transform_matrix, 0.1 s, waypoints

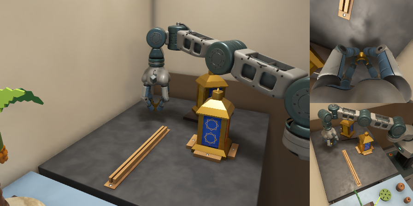R 720 -166 53, 0 0 -100, 90 -43 0, 21, tips 0 -20 157, 21 0 157, 0 20 157, -19 0 157. Base. Camera 332 645 414, 41 -84 -36, -90 -44 1
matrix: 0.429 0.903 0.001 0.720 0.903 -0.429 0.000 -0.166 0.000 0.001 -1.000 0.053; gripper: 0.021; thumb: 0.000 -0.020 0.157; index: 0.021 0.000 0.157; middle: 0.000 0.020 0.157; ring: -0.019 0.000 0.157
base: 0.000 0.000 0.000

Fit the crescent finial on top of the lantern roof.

matrix: 0.345 0.939 -0.001 0.704 0.939 -0.345 0.000 -0.157 0.000 -0.001 -1.000 0.070; gripper: 0.007; thumb: 0.000 -0.010 0.152; index: 0.005 0.000 0.149; middle: 0.000 0.005 0.150; ring: -0.006 0.000 0.150
